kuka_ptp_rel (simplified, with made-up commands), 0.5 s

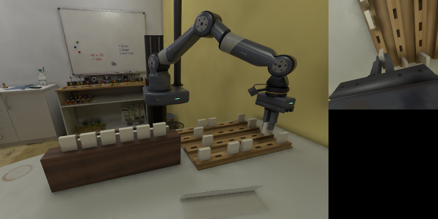R joints -33 69 45 0 66 -62, 585 339 105, 0 0 -100, -100 -9 0, 12. Torso joints 534. Base. Camera 1018 -149 359, -93 17 -32, 19 98 -3

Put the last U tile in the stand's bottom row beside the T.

PTP_REL {A1 8.37, A2 -13.19, A3 22.87, A4 -0.07, A5 -9.65, A6 -8.33}
GRIP(0.2)
